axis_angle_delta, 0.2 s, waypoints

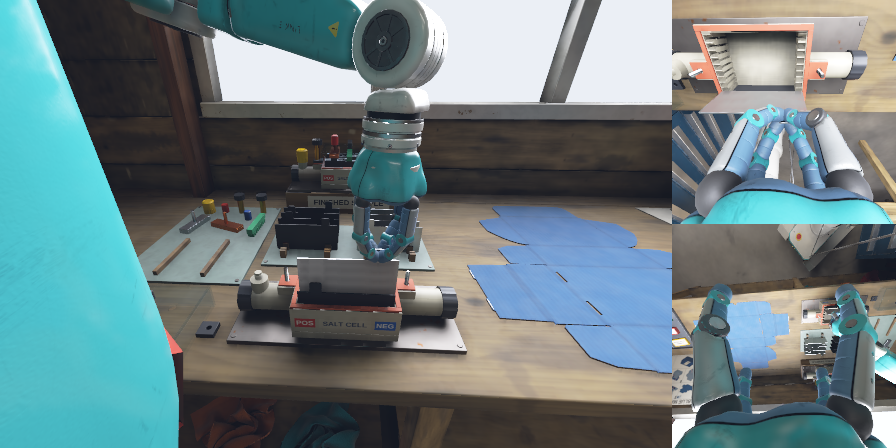R 418 29 480, 0 0 -100, 0 100 0, 126, tips 0 -73 123, 72 0 123, 0 72 123, -72 0 123. L 346 266 135, -4 -1 -100, 100 7 -4, 0, tips 0 6 122, 6 0 122, 0 -6 123, -6 0 123. Base. Head 53 28. Camera 132 73 324, 54 70 -47, 79 -61 0

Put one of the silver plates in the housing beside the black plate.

right position: 0.0 0.0 0.0; middle: 0.0 0.0 0.0
left position: 0.0 0.0 -1.6; rotation: 0.21 -0.98 0.03 0.7; thumb: 0.0 -2.4 -2.0; index: -3.2 0.0 -3.0; middle: 0.0 3.4 -3.3; ring: 3.4 0.0 -3.3
base: 0.0 0.0 0.0
head: -0.4 -0.3
